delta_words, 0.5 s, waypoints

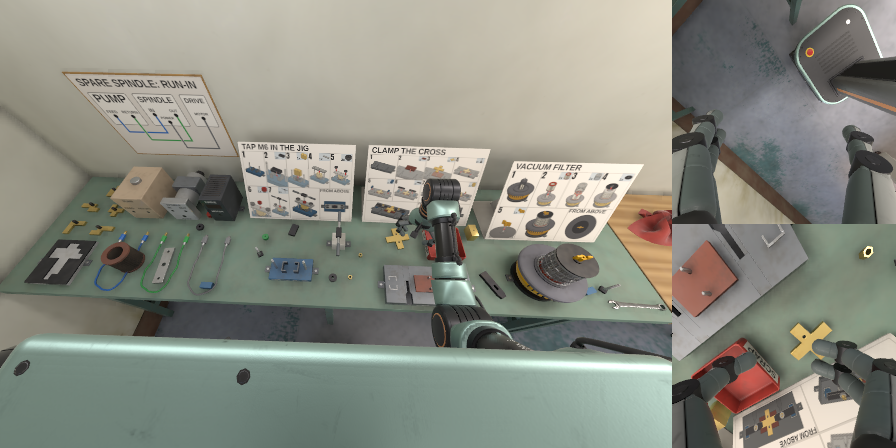R 265 668 372, 0 100 0, -82 0 57, 56, tips 0 -37 135, 12 36 136, -12 36 136. L -328 776 -2, 0 100 0, 75 0 -67, 126, tips 0 75 145, 12 -74 147, -12 -74 147. Base. Camera 1638, 0 84 54, 100 0 0

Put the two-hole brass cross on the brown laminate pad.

R left 3 down 1 away 1 tipaway 0 open 1t500500500i500500500m500500500 L left 3 down 1 away 2 tipaway 0 B514524493
